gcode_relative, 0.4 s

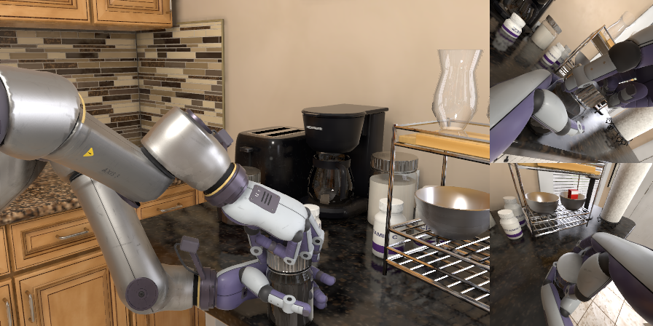R 589 -43 111, 30 33 -89, 72 -69 -2, 31, tips 7 20 136, 26 94 138, 6 40 89, -11 28 71. L 616 -79 55, 51 -86 -9, -86 -51 -2, 50, tips 16 -15 139, 26 -93 140, 6 -70 139, -15 -84 134. Camera 253 -624 413, 41 88 -23, 91 -42 0

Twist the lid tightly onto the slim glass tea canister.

T1 G91 G1 X-0.9 Y-0.2 Z0.0 A-0.3 B-0.2 C-3.3 S16.0
T2 G91 G1 X0.3 Y1.1 Z0.0 A0.0 B-0.4 C0.3 S35.6
T2 M100 (index) 1.0 -1.2 -0.7
T2 M100 (middle) 0.0 -0.2 -0.5
T2 M100 (ring) -0.1 2.2 0.0
